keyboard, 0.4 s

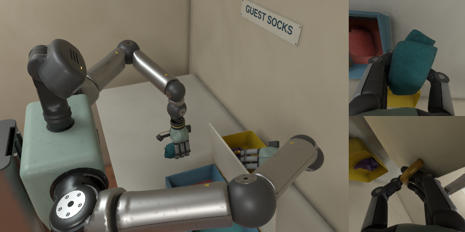R 244 716 727, -55 61 57, -83 -47 -30, 2, tips 0 -11 145, 23 -3 143, 0 8 146, -23 7 146. L 18 871 941, 6 100 1, -33 1 94, 22, tips 0 25 145, 23 -14 147, 0 -14 147, -23 -13 147. Base. Camera 1017, 0 58 81, 100 1 0

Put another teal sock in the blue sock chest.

R> x2 L> d30 r3 s84 k1 x2
